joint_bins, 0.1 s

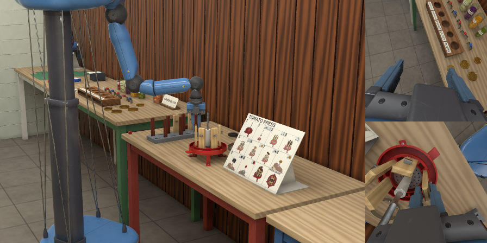R joints 65 8 90 0 -98 82, 253 -584 940, 0 1 -100, -55 84 0, 20. L joints 38 8 129 0 -95 0, 460 512 1195, 53 41 -74, 62 -79 0, 94. Torso joints 845. Base. Camera -2069 -2100 1673, 80 55 -25, 57 -82 0

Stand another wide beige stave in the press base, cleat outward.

128 128 128 128 128 128 70 128 128 128 128 128 128 255 128 128 128 128
